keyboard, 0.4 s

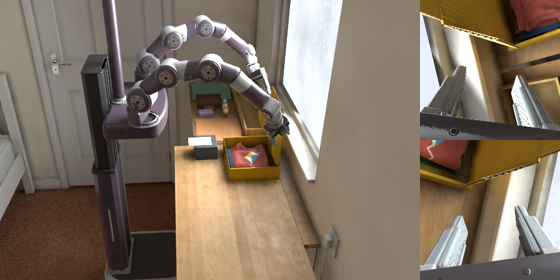R 298 937 1584, 30 84 46, 75 -50 43, 64. L 267 934 2009, 36 83 -43, -79 51 34, 61. Base. Camera 1209, 0 51 86, 100 0 0

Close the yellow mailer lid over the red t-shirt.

R> d13 f1 w8 i4 e12 j6 L> d14 s9 k5 q12 j6 z3
